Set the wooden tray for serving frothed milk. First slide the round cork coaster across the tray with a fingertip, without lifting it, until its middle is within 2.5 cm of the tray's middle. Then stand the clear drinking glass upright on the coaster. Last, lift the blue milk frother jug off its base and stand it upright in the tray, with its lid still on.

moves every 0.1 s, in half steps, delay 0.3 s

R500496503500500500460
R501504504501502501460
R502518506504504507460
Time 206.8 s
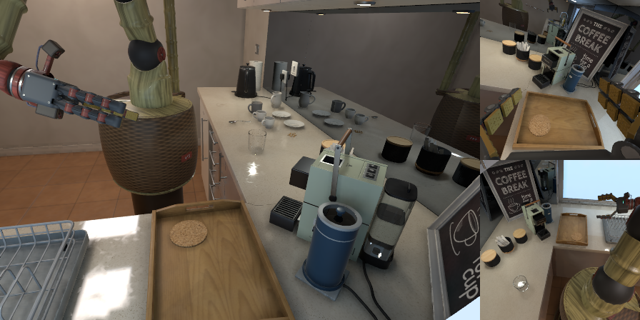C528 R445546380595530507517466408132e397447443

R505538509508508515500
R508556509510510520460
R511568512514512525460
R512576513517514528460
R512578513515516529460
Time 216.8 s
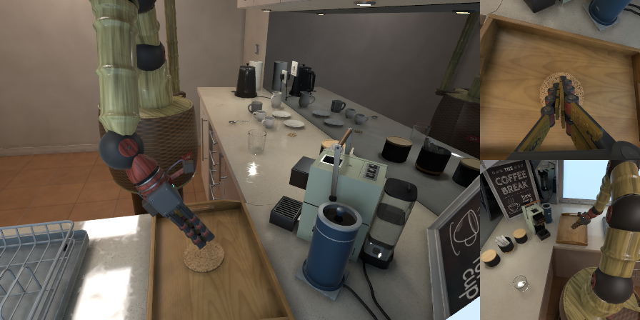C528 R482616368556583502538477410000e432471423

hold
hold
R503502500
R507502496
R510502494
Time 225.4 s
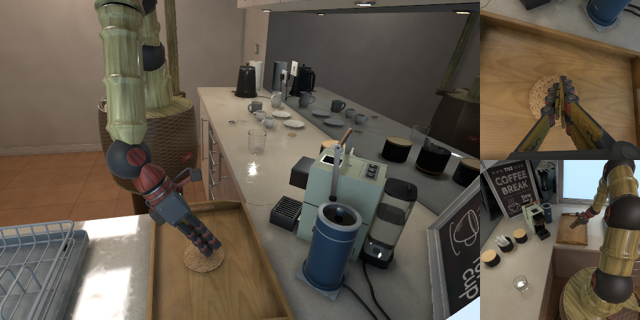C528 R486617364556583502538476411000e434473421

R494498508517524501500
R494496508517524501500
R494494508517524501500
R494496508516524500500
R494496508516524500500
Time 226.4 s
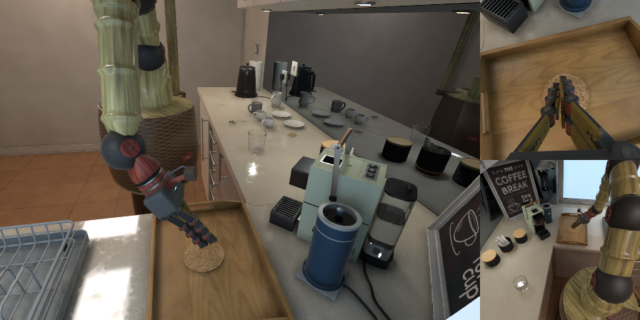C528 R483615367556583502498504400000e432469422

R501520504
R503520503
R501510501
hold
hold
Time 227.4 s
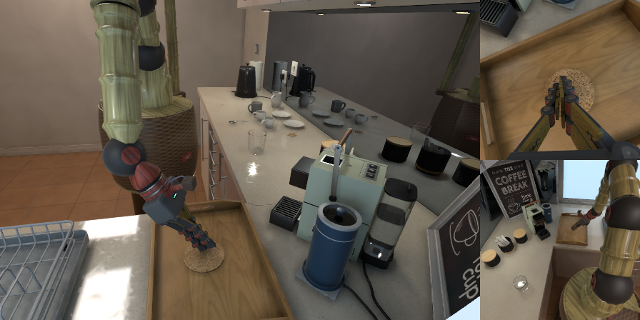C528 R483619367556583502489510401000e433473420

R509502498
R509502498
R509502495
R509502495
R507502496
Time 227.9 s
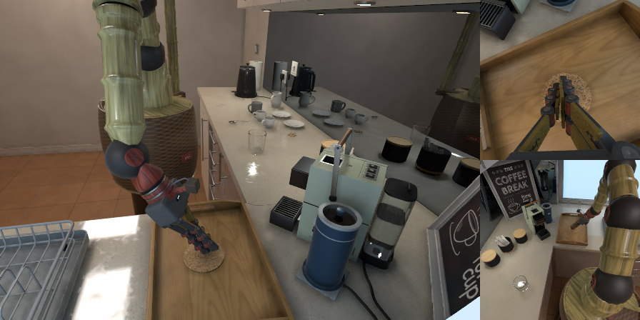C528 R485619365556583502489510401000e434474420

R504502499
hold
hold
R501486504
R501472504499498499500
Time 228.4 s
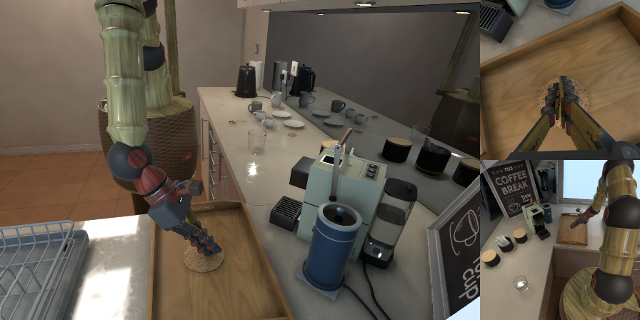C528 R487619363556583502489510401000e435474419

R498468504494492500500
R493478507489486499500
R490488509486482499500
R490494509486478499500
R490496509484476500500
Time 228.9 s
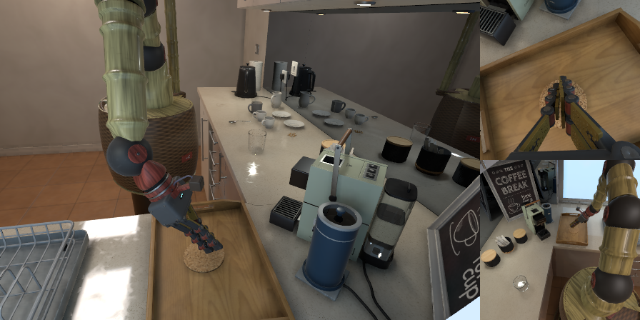C528 R487615364556583502493508401000e435471421

R490498509483476499500
R490498509483476499500
R491498511483474499500
R491496508483474499500
R491498511484476500500
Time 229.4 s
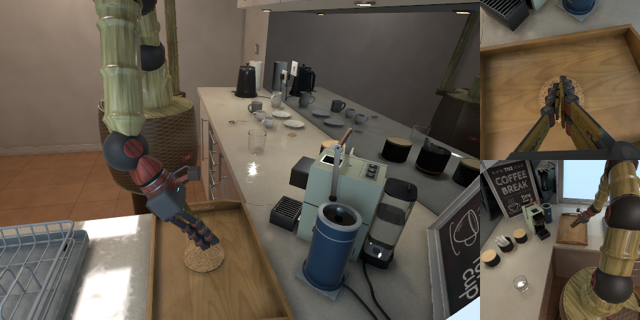C528 R484615365556583502513493401000e433470422

R491498511484478500500
R492500509486480499500
R495506507492486499500
R497516505496492501500
R501520504
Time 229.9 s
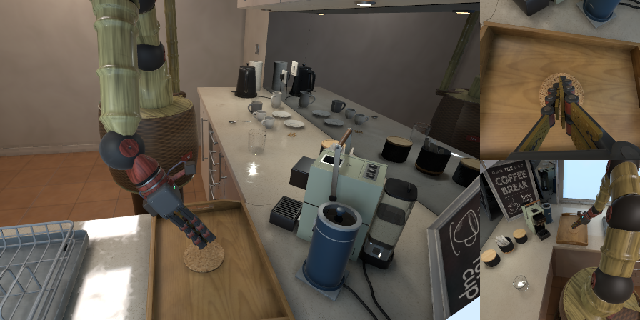C528 R482615367556583502534479408000e432470423

R503520503
hold
R500502503
hold
hold
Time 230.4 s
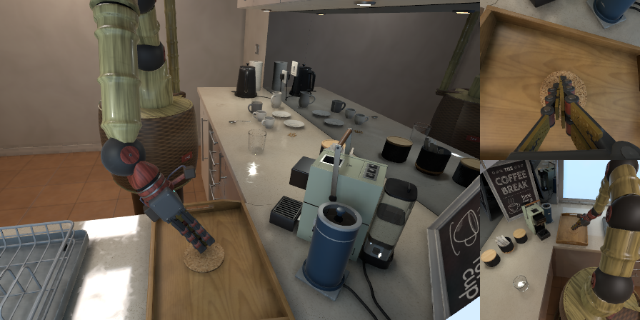C528 R482619368556583502539477411000e432474422

R503502500
R507502496
R509502495
R512502495
R512502495
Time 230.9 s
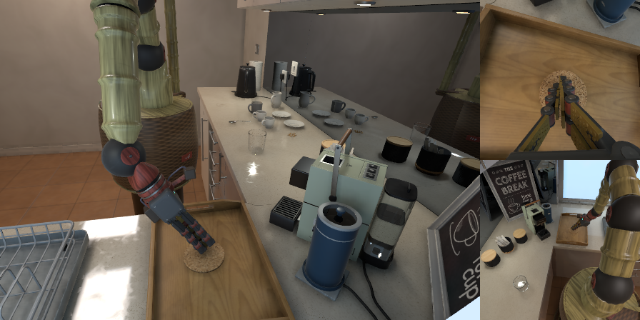C528 R482619367556583502539476411000e433474421

R510502496
R510502496
R510502496
hold
hold
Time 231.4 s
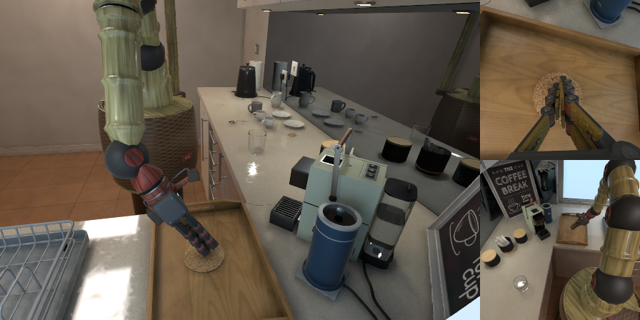C528 R485619365556583502539476411000e434475421

hold
R500486503
R500472503501502499500
R498468504504508499500
R494478508508514501500
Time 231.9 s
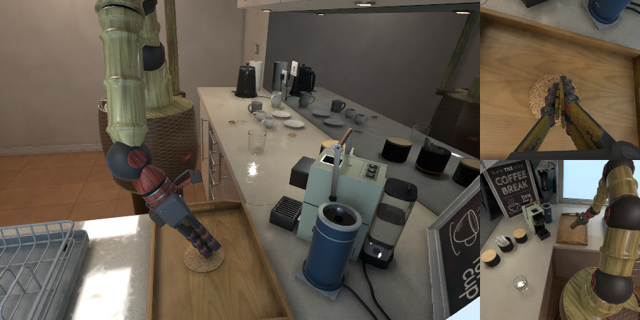C528 R486619364556583502539476411000e434475421

R494486508513520499500
R494494508516522500500
R494496508516524500500
R494496508517524501500
R494496508517524501500
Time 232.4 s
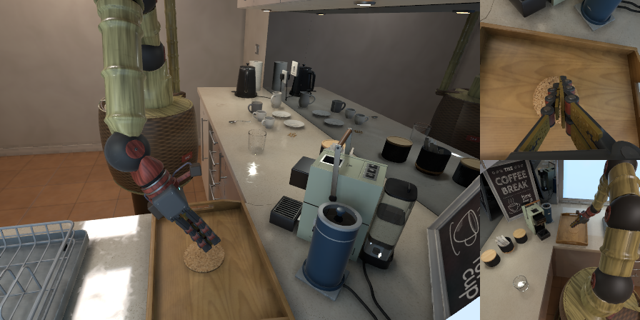C528 R485615365556583502528483406000e433471423

R494496508516524500500
R494496508516524500500
R493496507516524500500
R494498508516522500500
R495500507514520501500
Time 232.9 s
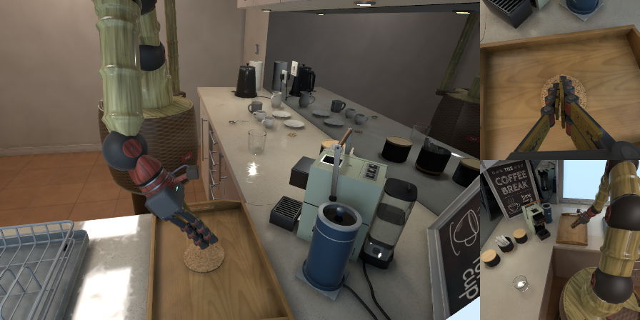C528 R484615366556583502507498400000e433470423

R498506507508514501500
R500514506504508502500
R501520504
R501518501500500500500
R501512504
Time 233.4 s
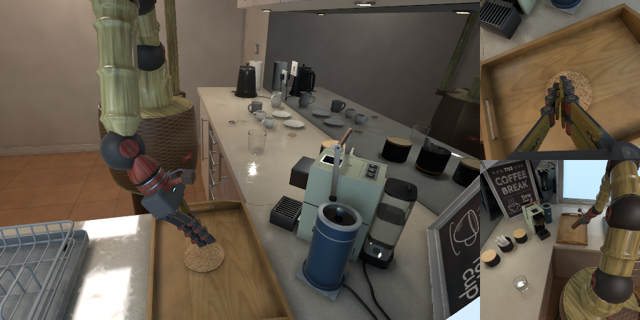C528 R483616368556583502490509401000e433471422

hold
hold
R503504500
R507502496
R510502494
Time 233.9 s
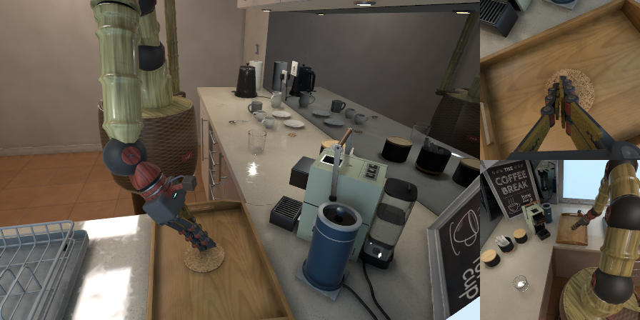C528 R483619367556583502489509401000e433473421

R513502494
R512502495
R512502495
R510502494
R510502494
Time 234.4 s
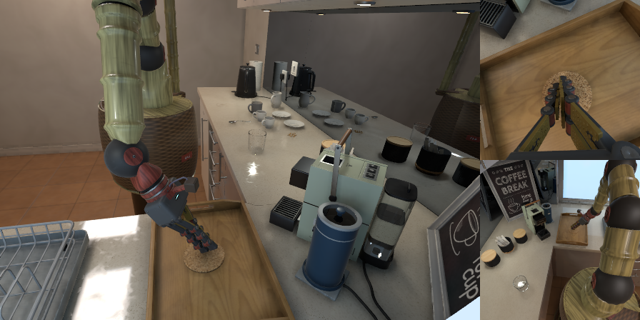C528 R485619366556583502489510401000e434473420

hold
hold
hold
R495488507
R489474512
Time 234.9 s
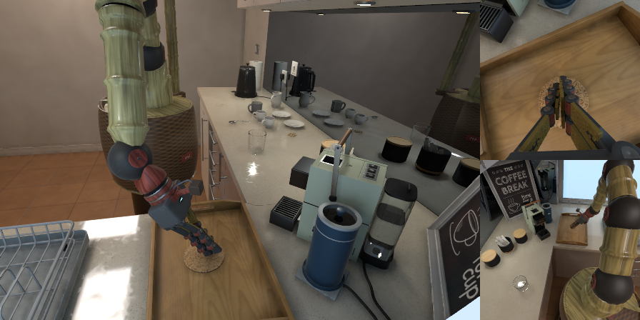C528 R487619364556583502489510401000e435474419

R475470523
R460476536
R446488545
R441496547
R449508539
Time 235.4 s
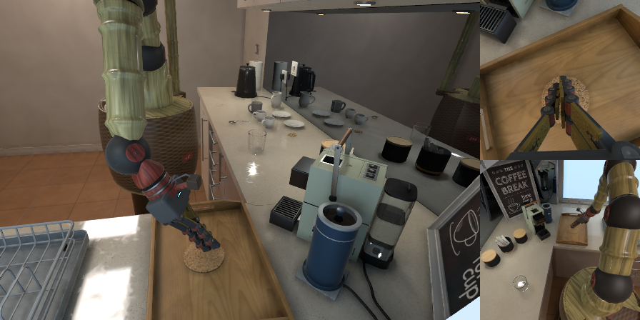C528 R484615367556583502489509401000e432469423

R466514528
R485520516
R497522508
R500516503
hold
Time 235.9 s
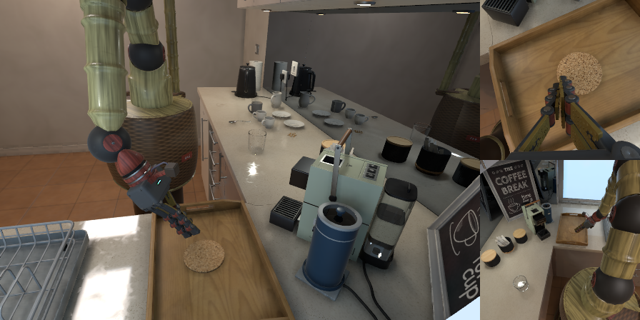C528 R472617376556583502489509401000e426468424

R500496503
hold
hold
hold
R504496499
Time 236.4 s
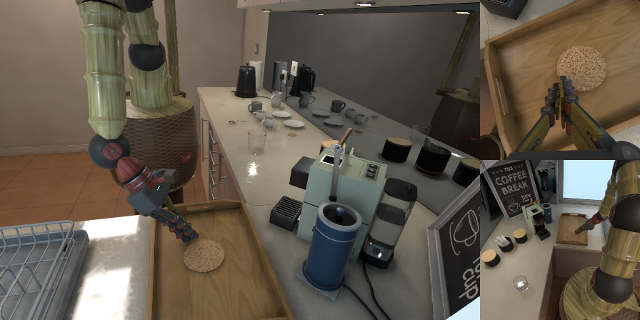C528 R472620376556583502489510401000e426470423

R510496494
R513496491
R513496491
R512496492
R512496492
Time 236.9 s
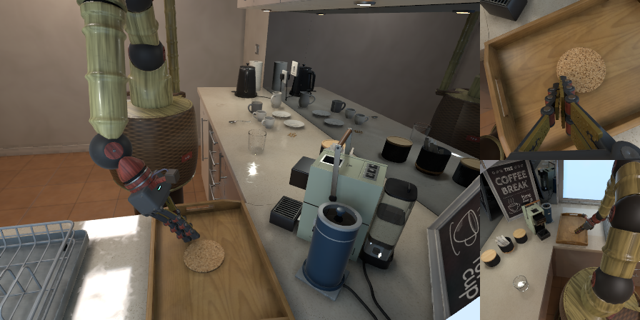C528 R473620375556583502489510401000e427470423

R512496492
R512498492
R509498495
hold
hold
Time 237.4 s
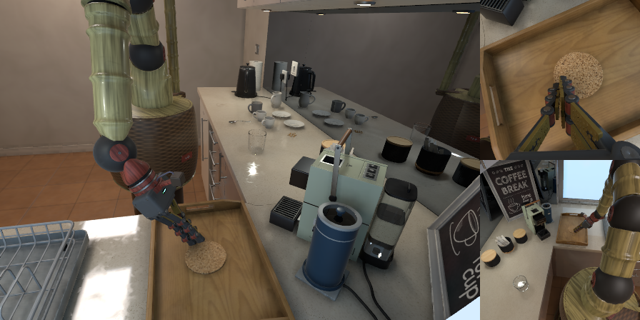C528 R477619372556583502490510401000e429471422

hold
hold
hold
hold
hold
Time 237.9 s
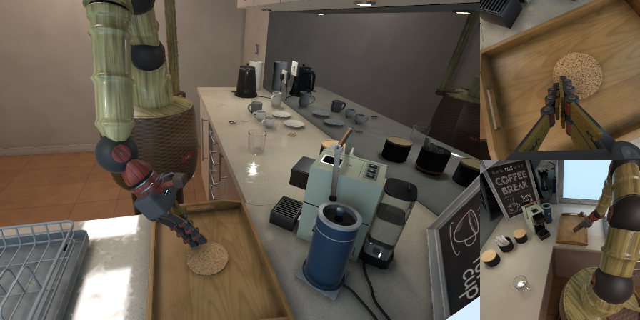C528 R477619371556583502489510401000e430471422

hold
hold
R500480503500500500540
R500458503500500500540
R500428503499500499540
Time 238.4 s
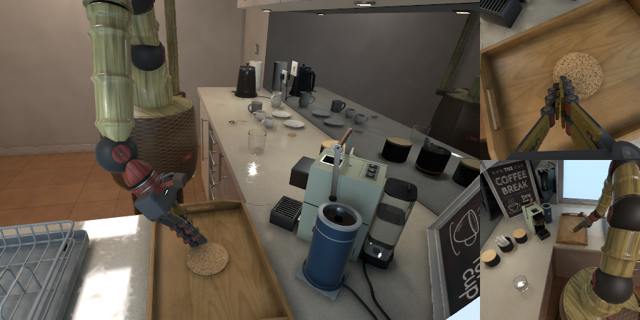C528 R477620371556583502489510401000e430471422

R499414508500500500540
R503416519500498500540
R506436534500496500540
R514460557500494500540
R519478579500492500540
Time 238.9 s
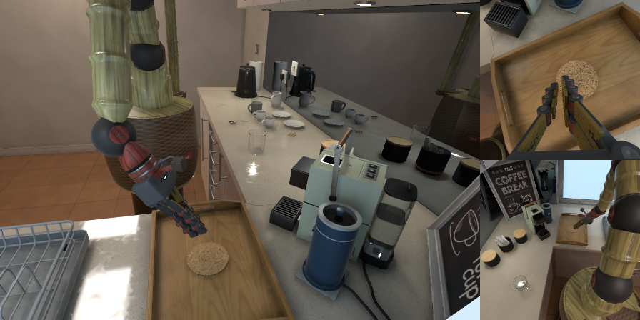C528 R477605372556583501489509401015e429459430

R523488598499490499540
R523492608499490499540
R524494612499490501540
R526494613499490501540
R526496611499490499540
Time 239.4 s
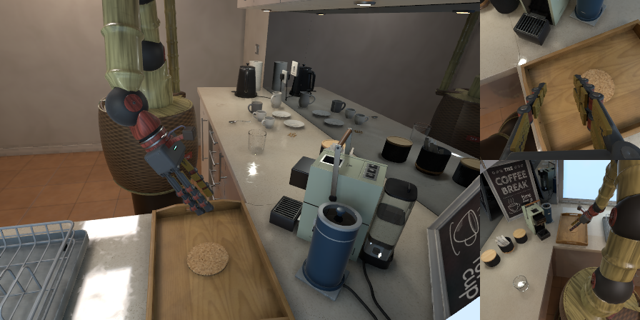C528 R482598387556583504494508400055e430452439

R526496611499488499538
R525496609500488500500
R524494612500488500500
R524494612500490500500
R524494612499490499500
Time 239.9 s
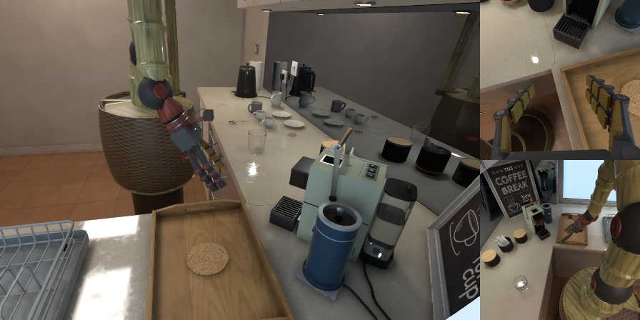C528 R489598419555583507504505400104e436444456

R526494613499490499500
R526496613499488499500
R526496611500488500500
R525494609500490500500
R525494609499490499500
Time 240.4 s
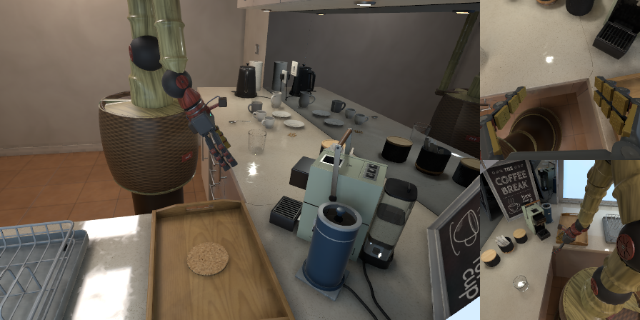C528 R495597445554583510512504401120e438442470

R526494611499488499500
R524494612499488499500
R525494609501488499500
R525494609501490499500e513496542
R526494608500490497500e512498540
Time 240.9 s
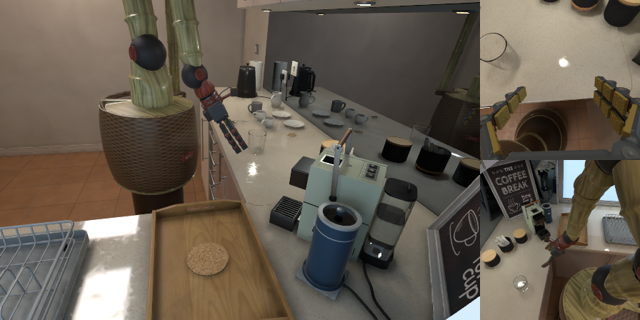C528 R503597476552584513522501403120e438440491

R525494606499488499500e502502541
R521496599501488499500
R517492579501492499500
R512494553501494499500
R507494526
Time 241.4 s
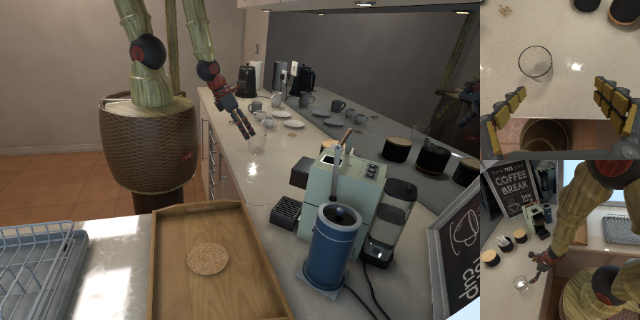C528 R510596504551584516531499405120e437441503

R501496507
hold
hold
hold
hold
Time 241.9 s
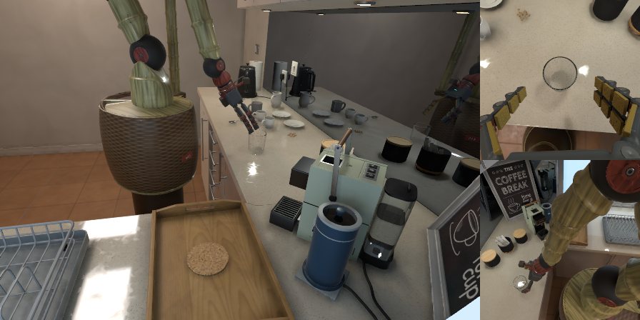C528 R512596514551584518534499406120e436441506

R496498498
hold
hold
R496496498
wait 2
R507514502500500500492
R517534507
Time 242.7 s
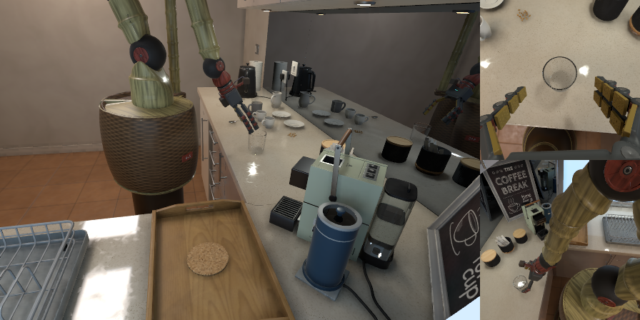C528 R512596513551584518534500406120e436441506

R528554510
R533564513
R536564513
R533556513
R525542510
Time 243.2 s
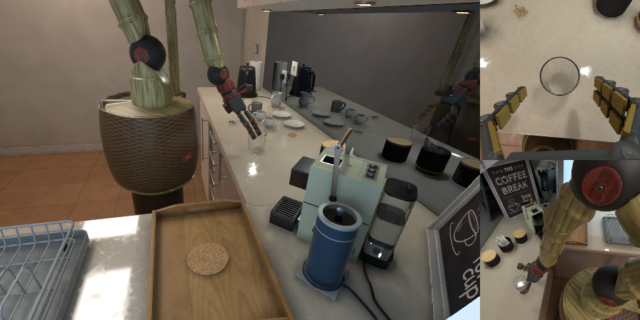C528 R517606515550584518534500406113e445450506

R517532507
R508514503
R501502501
hold
R497496500501500499460
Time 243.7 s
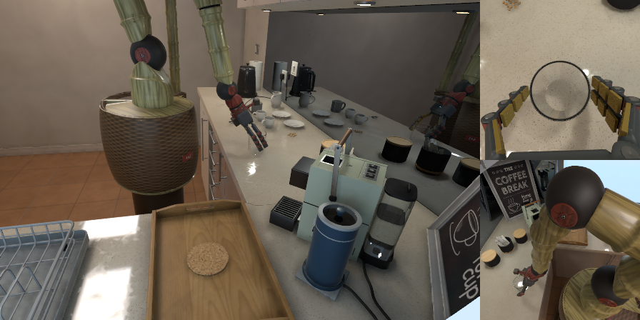C528 R524618518551584518534500406112e453460506

R499496499500500500460
R499498499500500500460
hold
R497498500500500500460
R497496500500500500462
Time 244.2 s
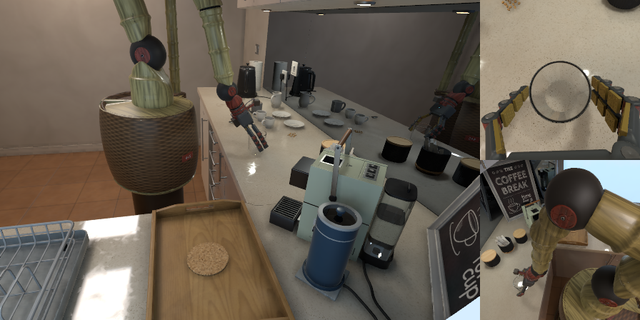C528 R524618518551584518534500406109e454461506

hold
hold
hold
hold
R496494498
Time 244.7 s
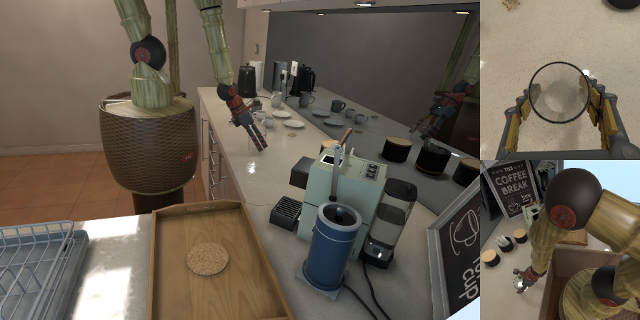C528 R524618518551584519534500406076e454461507

R496482498
R499466499
R500446500
R497432500
R497436500
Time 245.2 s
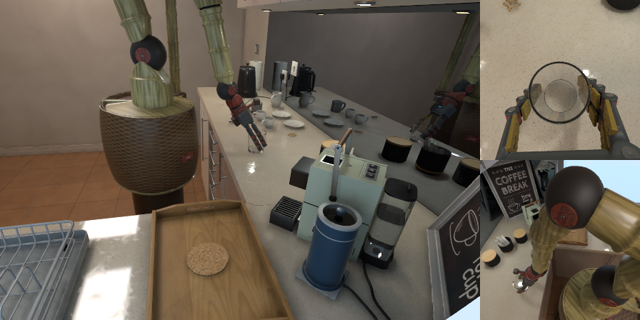C528 R524616518551584518534500406075e454460506

R497452500
R500476500
R500490500
hold
hold
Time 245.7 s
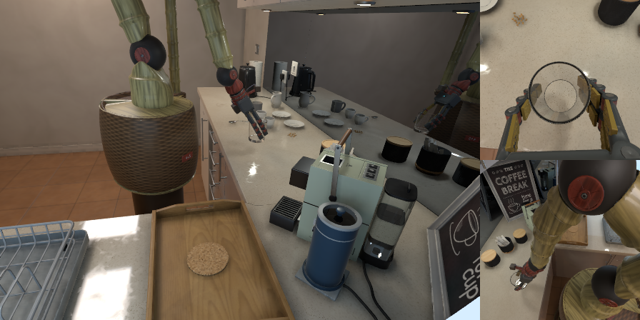C528 R524603518551584518534500406075e447449507

R493492483500504497500
R487492461500508497500
R480494432500514500500
R477494411499520501500
R476494398499524501500
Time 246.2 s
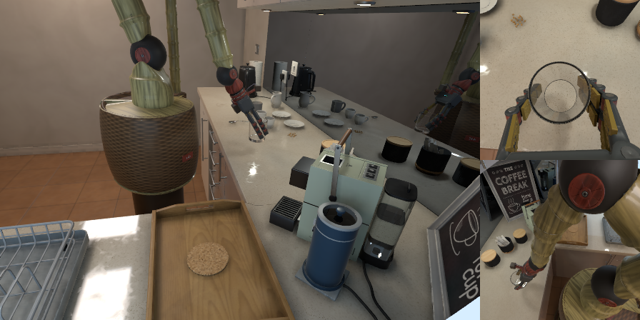C528 R523602514552584517532500405075e446448506

R474492392499524499500
R471494392497524500500
R470494391499526501500
R471492389499526501500
R473492388497526500500
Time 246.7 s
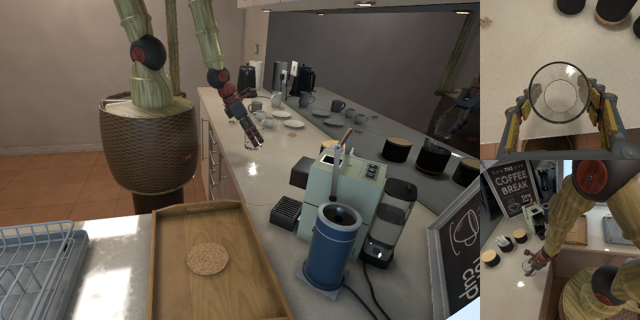C528 R518602492554584509516501401075e444447499

R473494391497526500500
R473492391499526501500
R471492389499524501500
R471492389499524501500
R471492389497526500500
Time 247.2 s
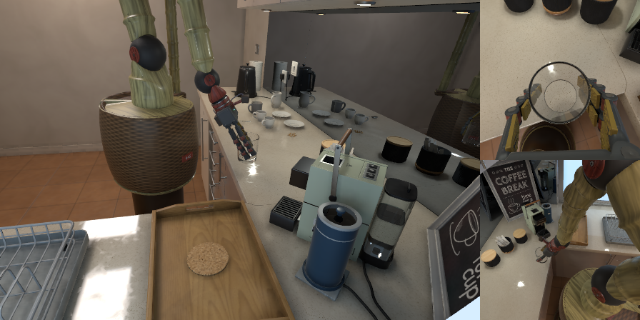C528 R511601464555584497493501400075e442446490

R473492391497526500500
R471492392499526501500
R473492391499526501500
R474492389497524500500e503506452
R473492391497524500500
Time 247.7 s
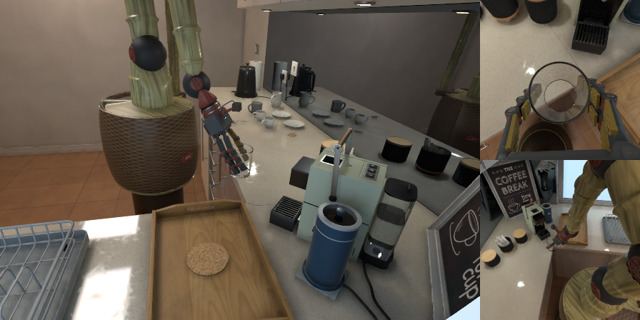C528 R504600433552584485470501405075e441446476

R471492392499526501500
R471492392499526501500
R472490394499524501500
R474490392499524501500
R474490392497526500500
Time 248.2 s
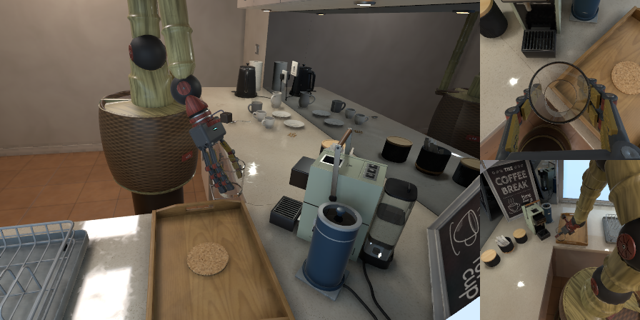C528 R497600404548584474450501413075e441448463

R472492394497526500500
R474490395497524500500
R476490398499524501500
R480496414499520501500
R484506434499516501500
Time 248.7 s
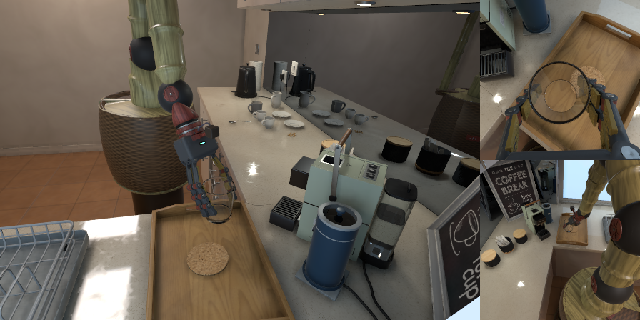C528 R490599379542584465434501424075e440450453

R490526461497510500500
R494542481497506500500
R497552497
R500546500
R503534503
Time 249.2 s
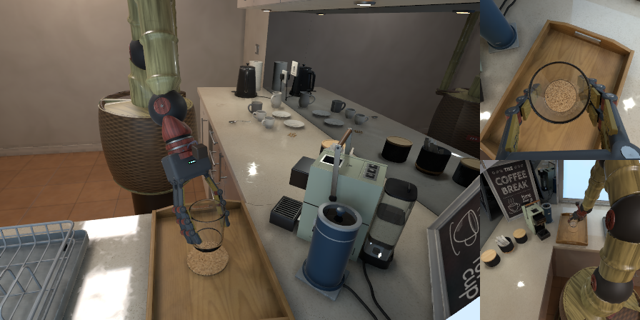C528 R486603361536584460425501434075e440455442

R501522504
hold
hold
hold
hold
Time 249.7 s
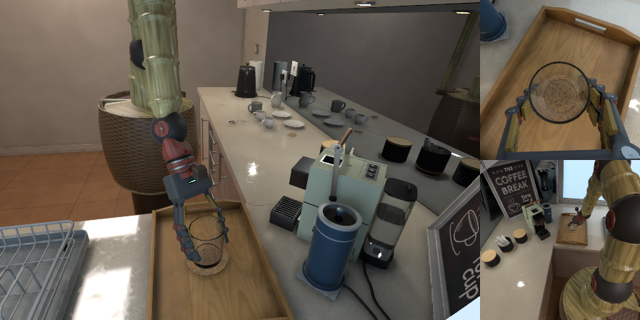C528 R486614360536584459424500435075e441466440

R500496503
hold
R501496504
R502496506
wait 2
R498496504
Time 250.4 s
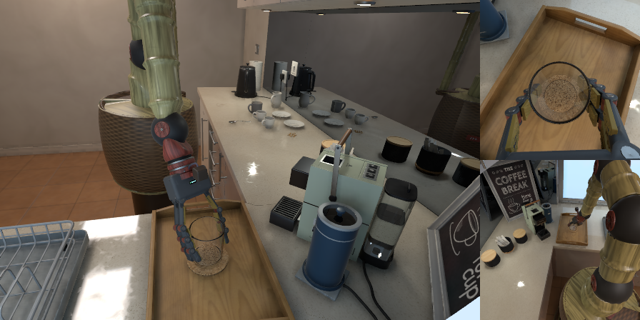C528 R486614361536584459424500435075e442466440

hold
R498496504500500500532
hold
hold
hold
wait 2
